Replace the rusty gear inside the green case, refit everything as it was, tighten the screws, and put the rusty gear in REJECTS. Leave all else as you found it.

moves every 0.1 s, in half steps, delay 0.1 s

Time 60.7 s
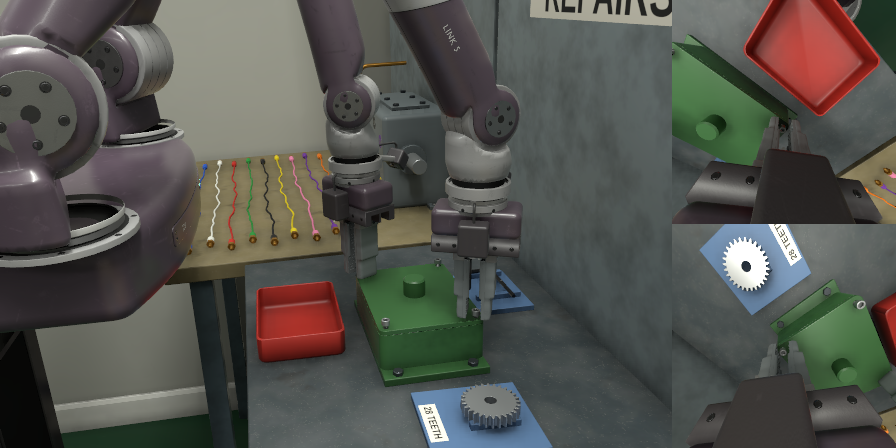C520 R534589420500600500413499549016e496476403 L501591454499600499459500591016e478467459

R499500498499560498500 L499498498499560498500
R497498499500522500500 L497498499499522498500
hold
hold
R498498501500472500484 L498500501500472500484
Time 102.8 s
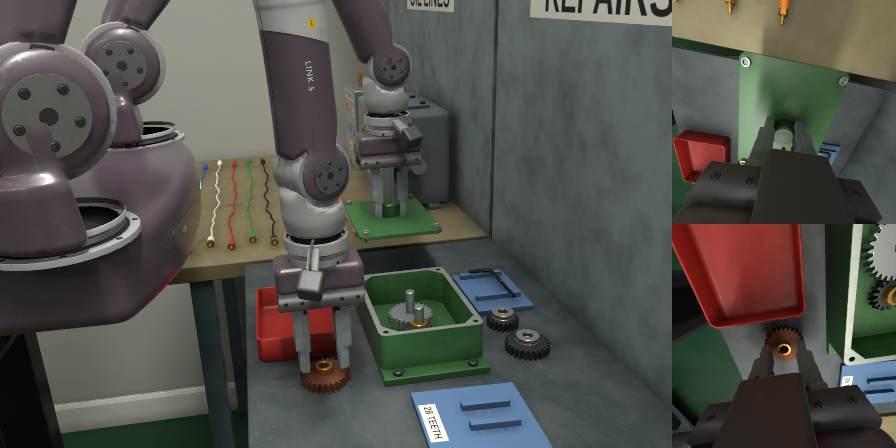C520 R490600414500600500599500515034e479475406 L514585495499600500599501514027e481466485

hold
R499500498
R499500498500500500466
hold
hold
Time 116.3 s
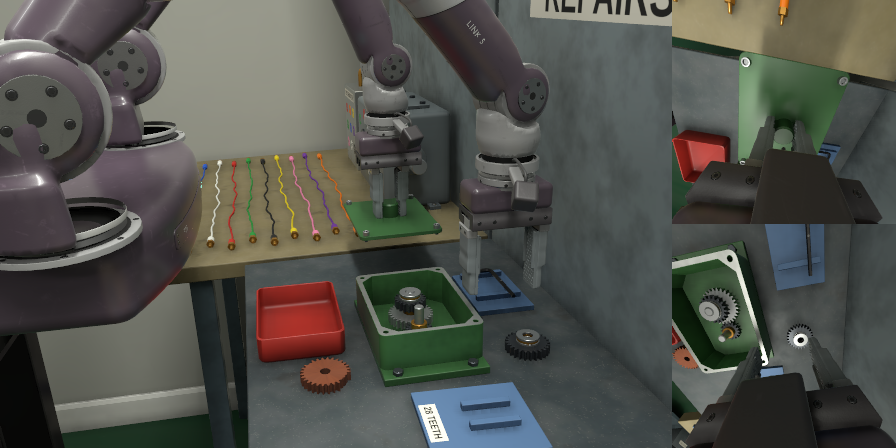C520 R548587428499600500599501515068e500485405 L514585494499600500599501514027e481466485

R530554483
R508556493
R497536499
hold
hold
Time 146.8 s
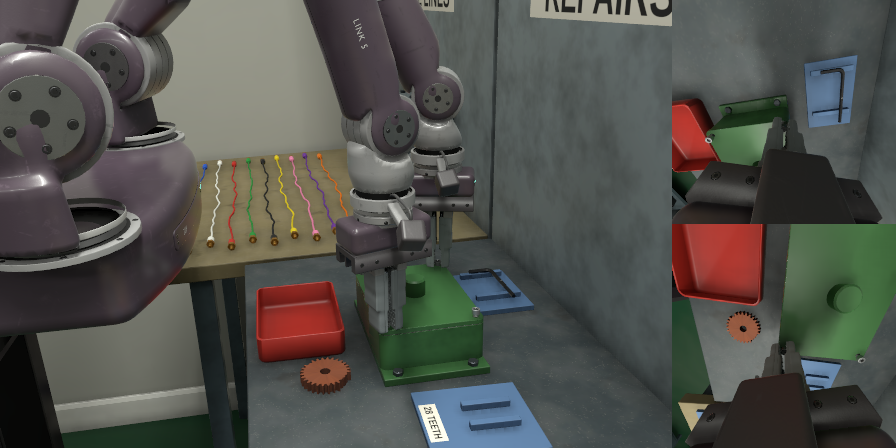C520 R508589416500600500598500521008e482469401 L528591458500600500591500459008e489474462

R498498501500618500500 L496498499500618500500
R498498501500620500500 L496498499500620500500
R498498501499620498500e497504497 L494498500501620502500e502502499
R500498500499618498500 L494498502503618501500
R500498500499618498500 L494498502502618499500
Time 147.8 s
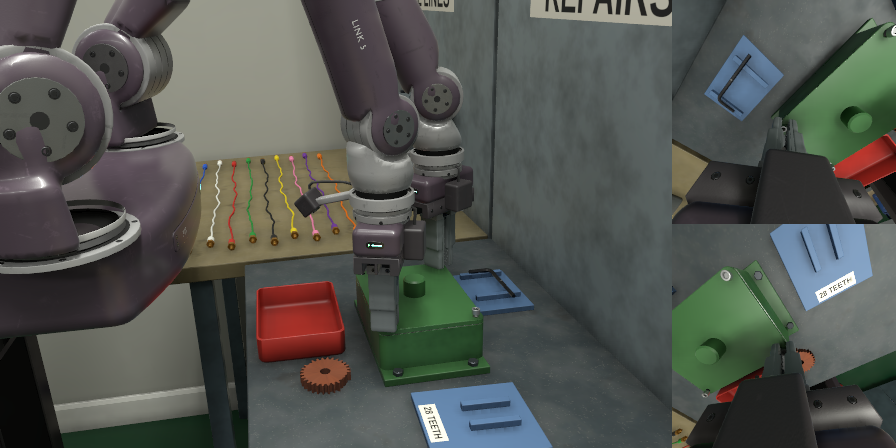C520 R508589416500600500456500410008e481469401 L528591457501600500412500453008e489475462

R499498498499618498500 L495498504502618499500
R499498498499618498500 L495500504502618499500
R499498498497620499500 L498500505502620499500
R499498498497620499500 L498498505502620499500
R499498498499620498500 L498498505502618499500
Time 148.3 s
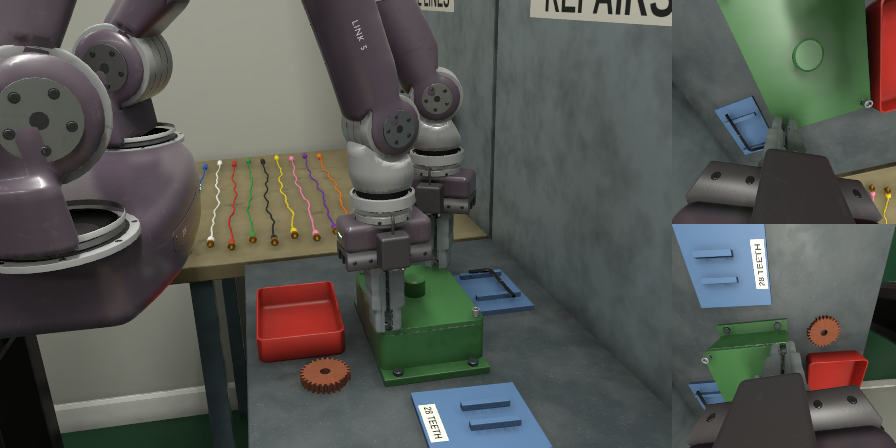C520 R508589416500600500400500500008e481469401 L528591457500600499420501559008e489475462

R499498498499612498500 L497498503502612499500
R497498499498596501510 L499498503502594499510
R497498499498534501508 L499498503502534499507
R497498499499466498500 L499498503500466500500
R497498499500418500500 L498498501500418500500
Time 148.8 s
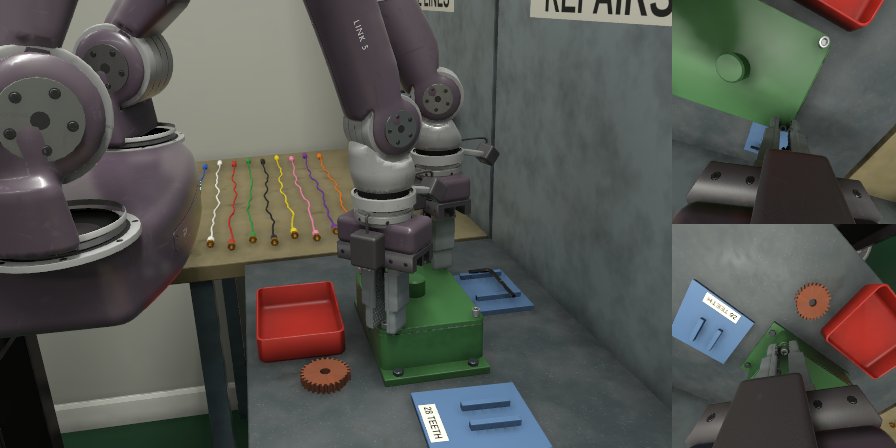C520 R508589416500600500412500547016e481469401 L528591458500600500457500590015e489475463

R497498499500392500500 L497498499500392500500
R500500500502382499500 L497498499500384500500
R498500501501382502500 L498498501500382500500
R497498499501382502500 L500498500500382500500
R497498499500380500500 L500498500500380500500
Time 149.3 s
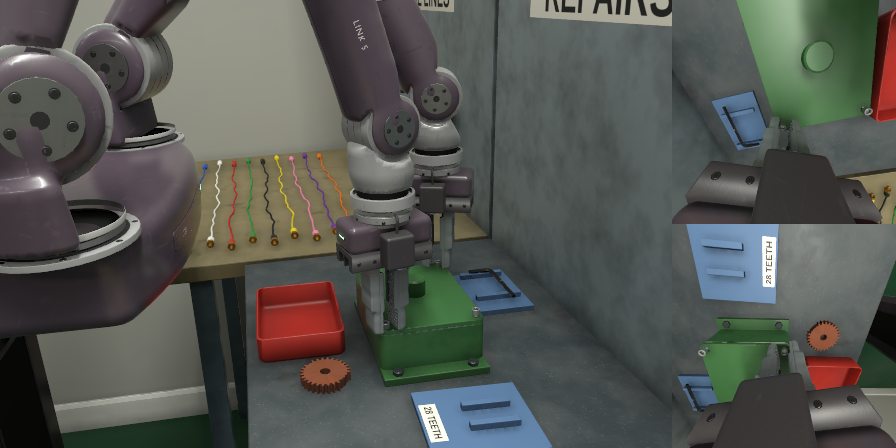C520 R508589416500600500416499446016e482469401 L528591458500600500400500506015e489475463

R497498499500380500500 L497498499500380500500
R498498501501382502500 L497498499500380500500
R498498501501382502500 L498498501501382502500
R499498498502380499500 L498498501499380503500
R499498498502380499500 L498498501500380500500
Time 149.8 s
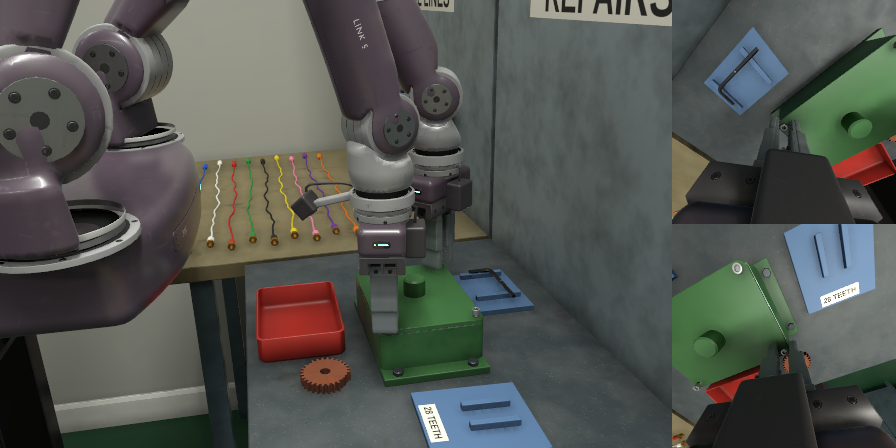C520 R508589416500600500512500401016e482469401 L528591458500600500451500413015e489475462

R498498501500380500500e495504498 L497498499500380500500e502500499
R498500501500380500500 L497498499500380500500
R497498499500382500500 L498498501500380500500
R497498499500382500500 L498498501500380500500
R498498501500380500500 L497498499500380500500
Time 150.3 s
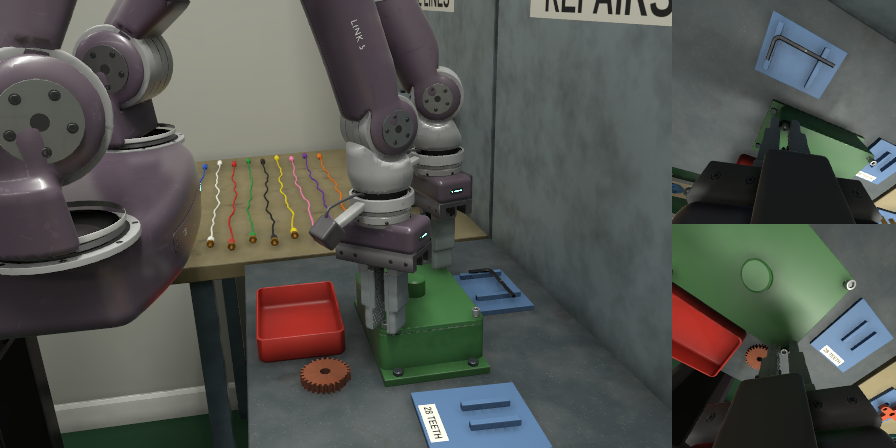C520 R508589416500600500594500467016e481469401 L528591458499600500557501418015e489475462

R498498501500380500500 L497498499500382500500
R498498501500382500500 L497498499500382500500
R498498501500382500500 L498498501499382498500
R497498499500382500500 L500498500499382498500
R497498499500380500500 L499498498500380500500
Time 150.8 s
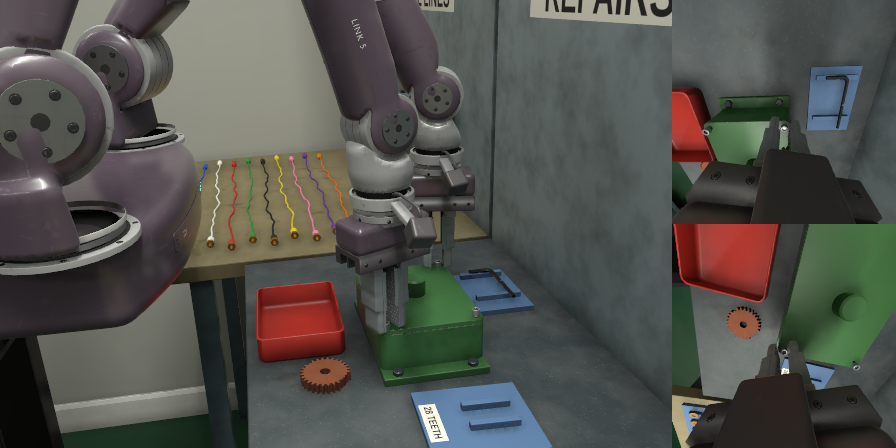C520 R508589416500600500571500571016e481469401 L528591458500600500599500515015e489475462

R499500498501382502500 L497498499500382500500
R497500499501386502500 L498498501500386500500
R498498501500404500484 L498498501500404500484
R498498501500464500500 L497498499500464500500
R497498499500534500500 L498498501499534498500
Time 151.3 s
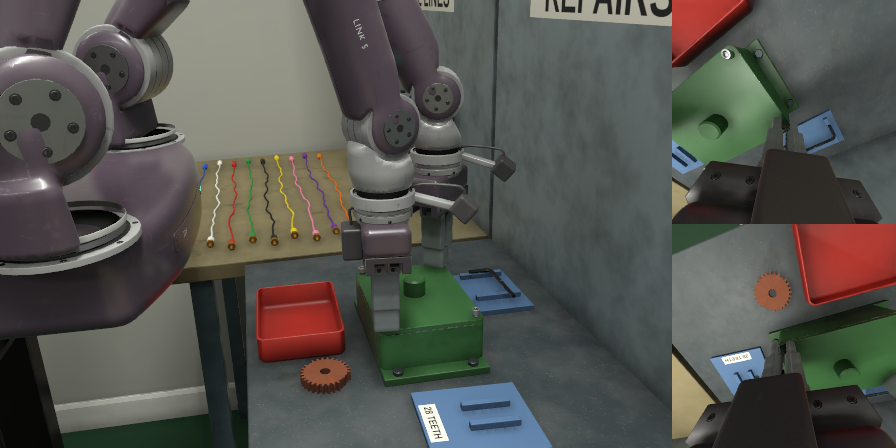C520 R508589416500600500496500600008e482469401 L528591458500600500556500583008e489475462

R497498499499582498500 L498498501500582500500
R497498499499608498500 L498500501500608500500
R498498501499618498500 L498498501500620500500
R498498501500618500500 L497498499500618500500
R498498501500618500500 L497498499500618500500
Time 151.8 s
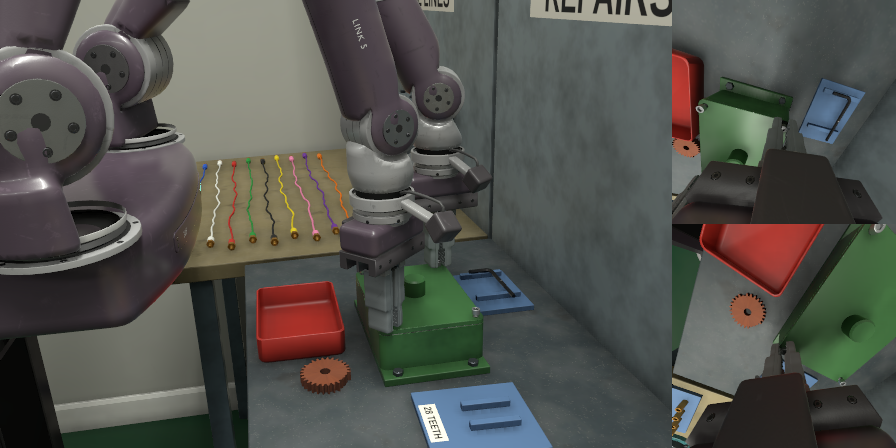C520 R508589416500600500579500561008e481469401 L528591458499600500600501503008e489475463

R498498501499618498500 L496498499499618498500
R498498501499620498500 L496500499499620498500
R498498501500618500500 L496500499500618500500
R498498501500620500500 L496500499503620501500
R500498500500618500500 L494500500503618501500
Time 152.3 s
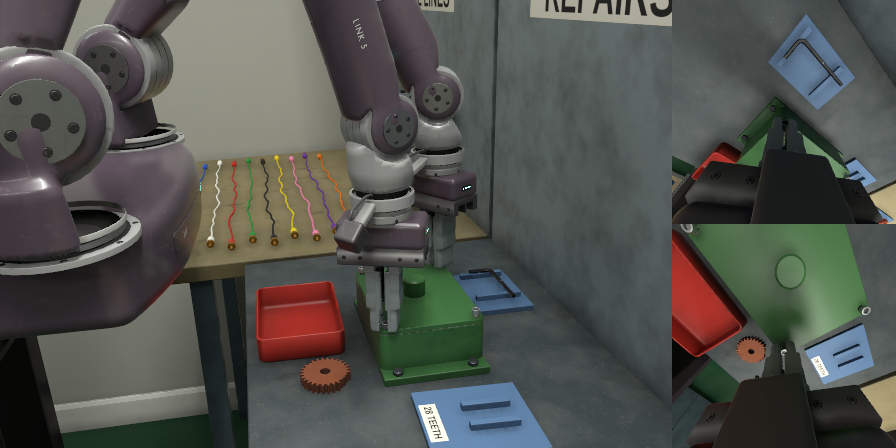C520 R508589416500600500590500456008e482469402 L528591458500600500546500411007e489475462

R500498500499620498500 L494500500500620500500
R499498498499618498500 L494500502501618502500
R499498498499620498500 L494500502503620501500
R499498498499620498500 L494500502503620501500
R499498498499620498500 L495500504502620499500
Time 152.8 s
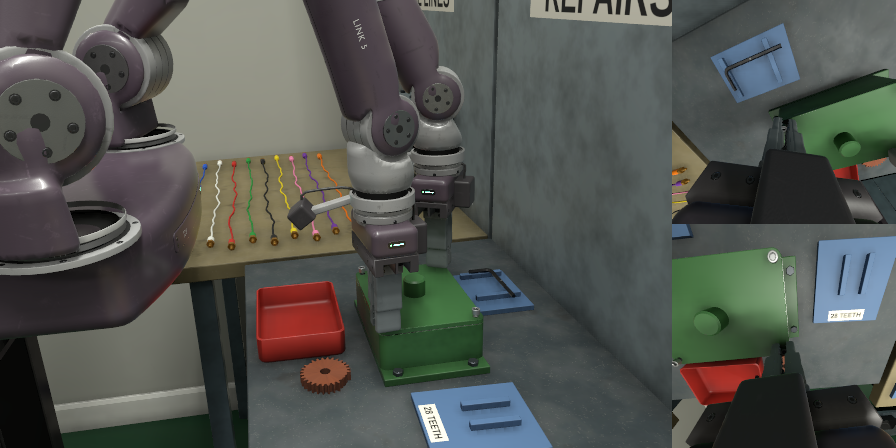C520 R508589416500600500499500400008e482469401 L528591457500600500440500420007e489475462

R499498498499618498500 L495500504502618499500
R497498499498618501500 L495500504502618499500
R497498499498620501500 L495500504503618501500
R497498499497618499500e495504498 L496500506502618499500e504502499
R497498499499618498500 L498500505502618499500
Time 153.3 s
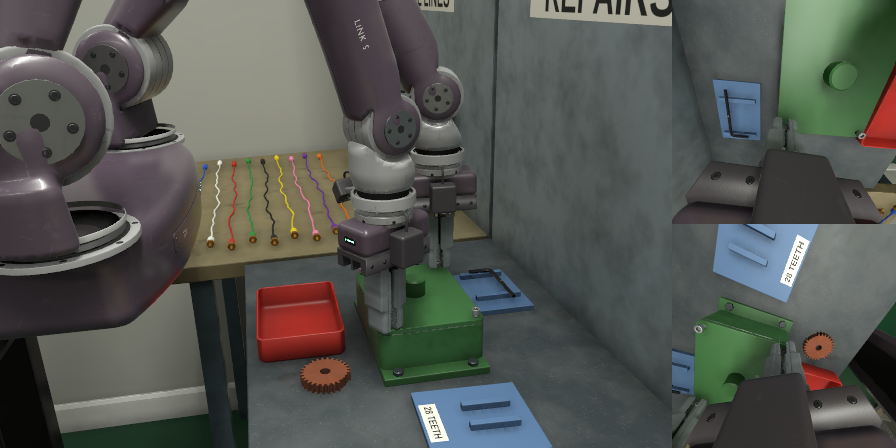C520 R508589416499600500410499456009e481469401 L528591457500600499402500518007e489475463

R498498501499620498500 L497500503502620499500
R498498501500620500500 L497500503501620497500
R498498501500614500500 L496500501499614498500
R498498501499602498500 L496500501500602500500
R498498501497562499500 L496500501500562500500
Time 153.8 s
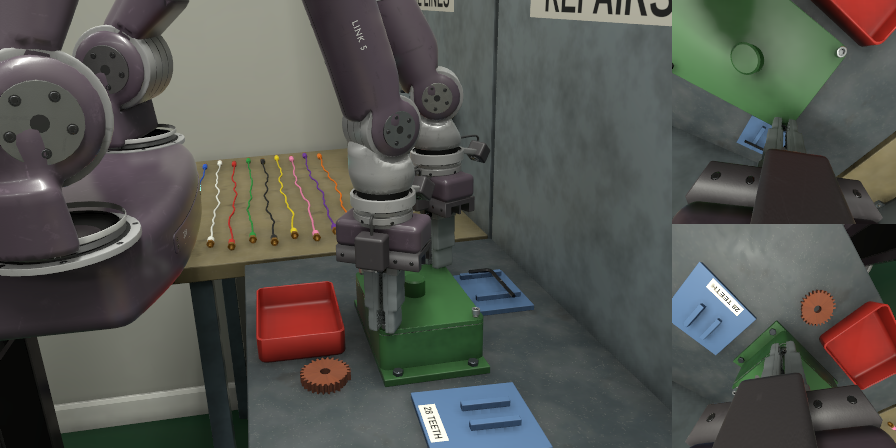C520 R508589416500600500418499557009e481469401 L528591457500600500467501594008e489475463

L496500501500522500500
R500498500500504500500
hold
hold
R500498500500500500511 L497500503500500500512
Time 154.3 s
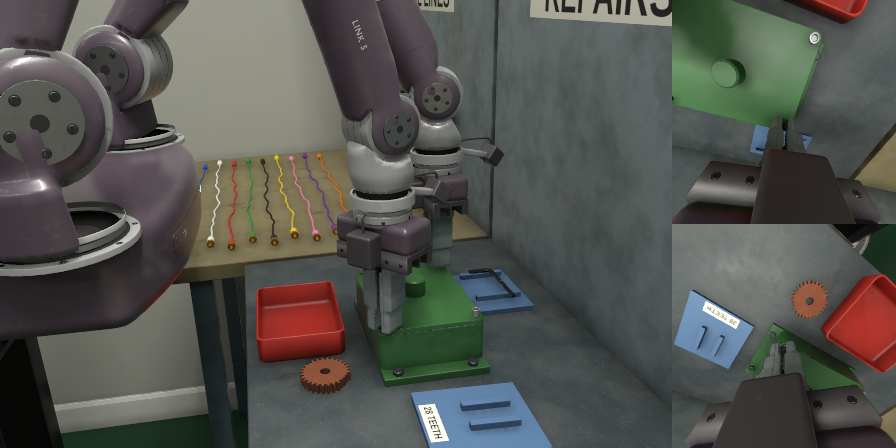C520 R508589416499600500423500564008e481469401 L528591457500600499477501597007e489475463

hold
hold
R498500501
R496498501499492498500 L499496498502490499500
R497490499500452500500 L499490498500452500500
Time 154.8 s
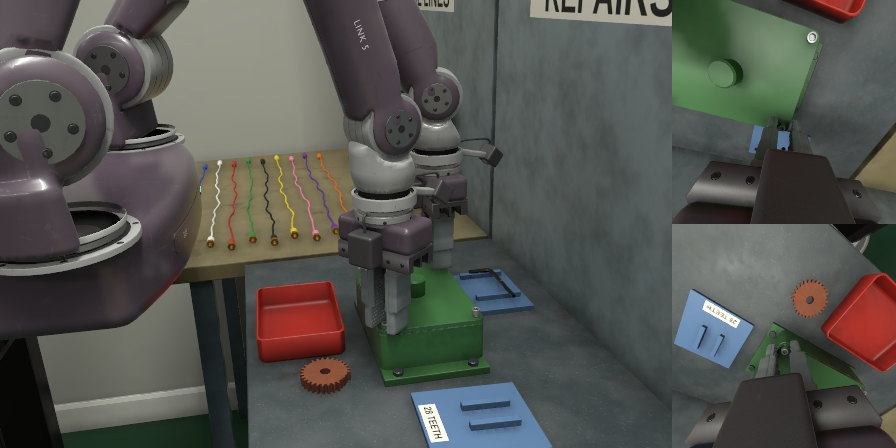C520 R508589416500600500422500563019e481469401 L528591458500600500474500597019e489475463

R497480499500410500500 L497480499500410500500
R500476500502390499500 L496474499500390500500
R503476501503388501506 L491474499500388500506
R509482501501392502500 L487482498501390502500
R513488502500394500500 L484488497501394502500
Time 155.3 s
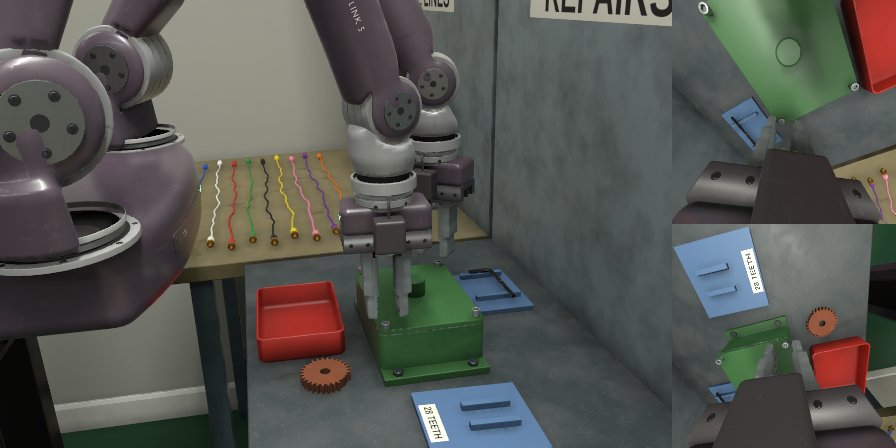C520 R509584416500600500404500473025e479466400 L526585458500600500406500535025e486471463

R518494502500392500500 L480494498500392500500
R520496502500390500500 L476498498500390500500e496488499
R525498504500388500500e513510500 L471498496498388501500e497486497
R531498504500388500500e513514500 L466500495498388501500
R531500504500386500500 L464500496500386500500
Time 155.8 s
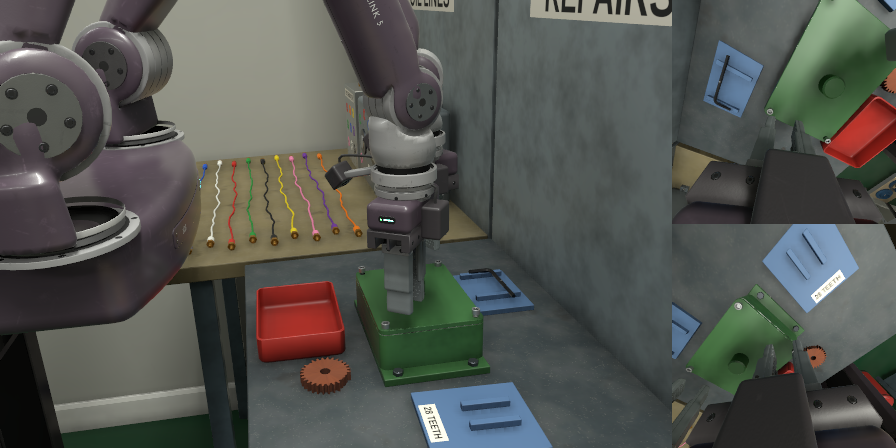C520 R516583417500600500474500404025e482468400 L520585457500600500422500438025e484467462

R531498504500386500500 L464498496500386500500
R531498504500386500500 L464498496500386500500
R534498505500386500500 L463498496499386503500
R531498504500386500500 L464498496499386503500
R531498504500386500500 L464498496500386500500
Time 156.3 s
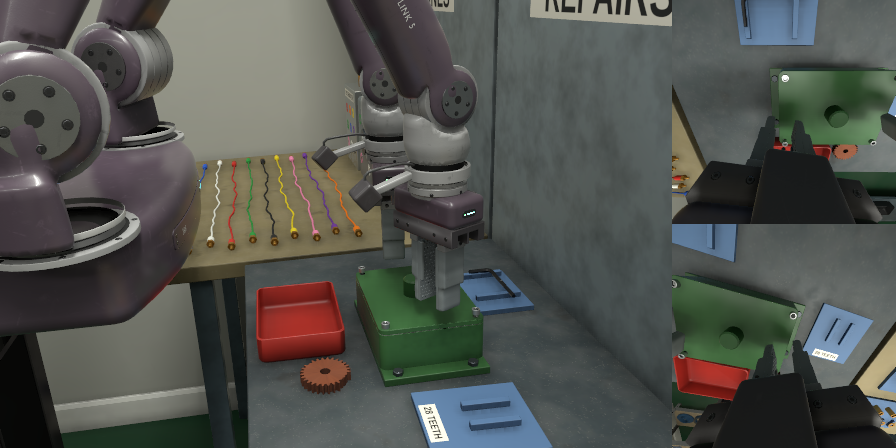C520 R525583419500600500572500431025e487470401 L511585455500600500517500402025e480464461

R531498504500386500500 L464500494500386500500
R531498504502386499500 L466498495498386501500
R522500503500386500500 L471498497498386501500
R516500503500388500500 L480500497500388500500
R513504502500392500500 L482504496500392500500
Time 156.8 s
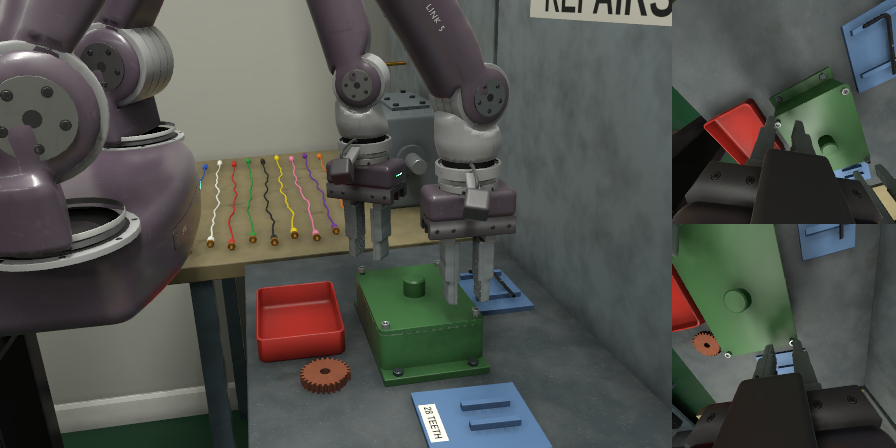C520 R532583420500600500595500530025e491473401 L503585454500600500595500467025e477462460

R513508502502394499500 L484510497500394500500
R509514501502392499500 L489514498500394500500
R504518501500390500500 L493518498498390501500
R500518500500388500500 L496518499498388501500
R498516501500394500500 L498516501500394500500
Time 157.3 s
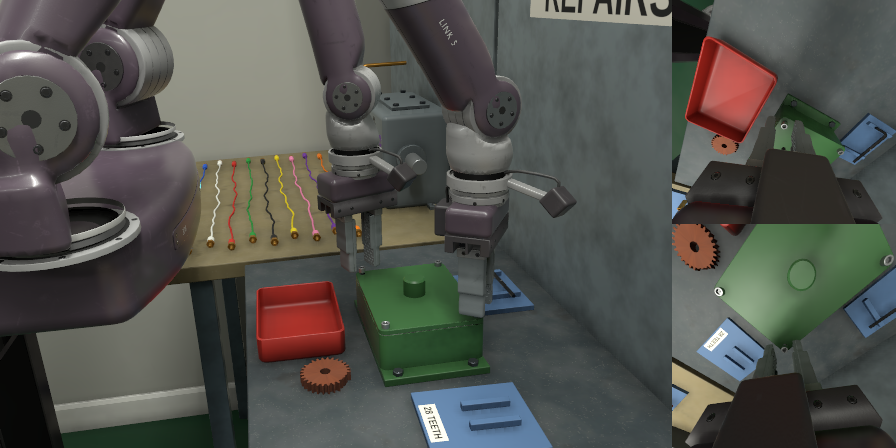C520 R535587420500600500524500597025e494477402 L501589454499600499577501564025e479465459

R497510499500434500500 L498510501500434500500
L498502501500478500500
hold
hold
hold
hold
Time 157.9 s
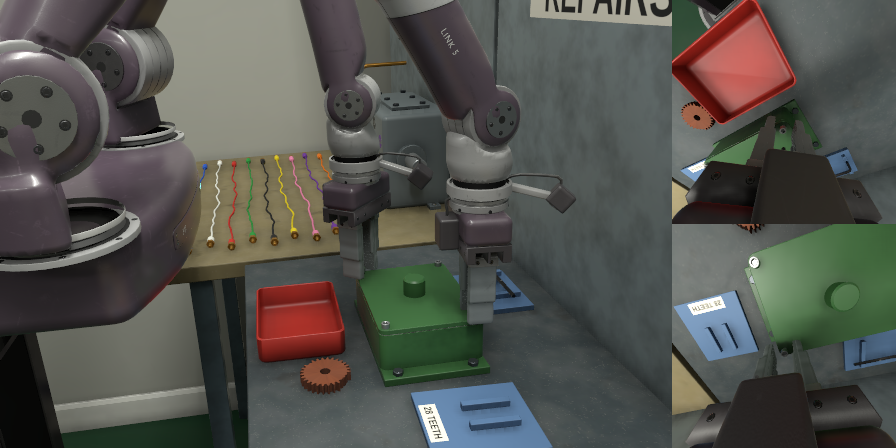C520 R535589420500600500495500600025e494478402 L501590454500600499555501583025e479466459

L499500498
hold
hold
L497498499
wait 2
R497498499500526500474 L498498501500526500474
R497498499500556500500 L498498501502558499500
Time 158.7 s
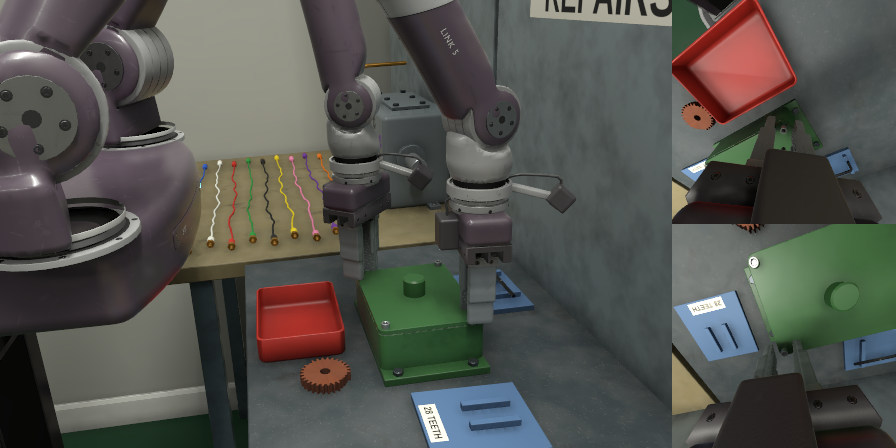C520 R535589420500600500498500600025e494478402 L501591454499600500558501582025e480466459

R498498501500586500500 L497498499501586497500
R497498499499608498500 L497498499500606500500
R497498499499616498500 L497498499500616500500
R497498499499618498500 L497498499500620500500
R497498499500620500500 L497498499500620500500
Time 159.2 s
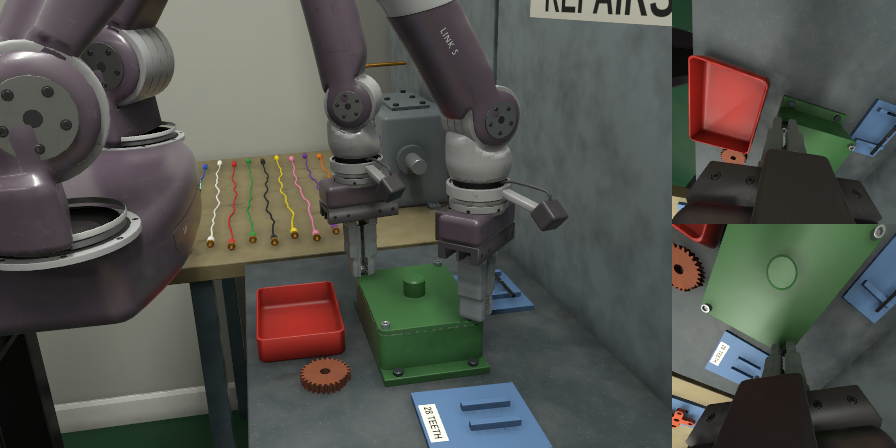C520 R535589420500600500577500564008e494478402 L501590454500600500600500505008e479466458

R497498499500620500500 L495498498500620500500
R497498499500620500500 L495498498500620500500
R497498499499620498500 L495498498500620500500
R497498499499620498500 L494498500501620502500
R497498499500618500500 L494498500501618502500
